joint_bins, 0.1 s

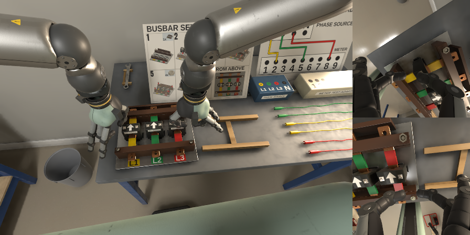R joints 116 26 -117 125 -65 10 -78, 411 -103 98, 0 1 -100, -11 -99 -1, 19, tips 0 -20 129, 23 94 136, 0 17 131, -23 97 134. L joints 115 31 -118 122 -67 11 -40, 436 137 96, -1 0 -100, 79 -61 -1, 19, tips 0 19 129, 23 -93 137, 0 -17 131, -23 -92 137. Torso joints 727. Base. Head -9 56. Camera 123 -11 592, 55 -9 -83, -16 -99 0

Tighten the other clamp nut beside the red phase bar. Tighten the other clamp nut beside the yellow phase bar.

129 126 123 117 133 131 81 42 128 128 128 128 129 127 128 128 128 128 128 128 125 123 127 112 128 132 128 41 128 128 128 128 128 128 128 128 128 128 127 128 129 128 128 128 128 128
